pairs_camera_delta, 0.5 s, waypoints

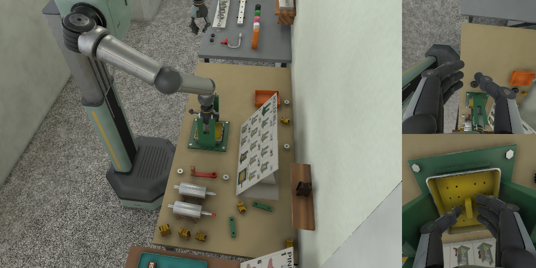R 41 -28 1579, 8 59 80, 20 -80 57, 27, tips 0 -23 145, 23 21 147, 0 22 146, -23 22 146. L -4 -573 1671, 4 63 78, 99 9 -13, 20, tips 0 20 145, 23 -18 147, 0 -18 147, -23 -18 147. Base. Camera 1277, -5 -62 -78

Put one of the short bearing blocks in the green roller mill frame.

R: position x=-57 y=-37 z=-33 grip=+1 thumb thumb_x=+0 thumb_y=+0 thumb_z=+0 index index_x=+0 index_y=+1 index_z=+0 middle middle_x=+0 middle_y=+0 middle_z=+0 ring ring_x=+0 ring_y=+0 ring_z=+0 | L: position x=+0 y=+0 z=+0 grip=+1 thumb thumb_x=+0 thumb_y=+0 thumb_z=+0 index index_x=+0 index_y=+0 index_z=+0 middle middle_x=+0 middle_y=+0 middle_z=+0 ring ring_x=+0 ring_y=+1 ring_z=+0 | base forward=+0 left=+0 turn_left=+0.0
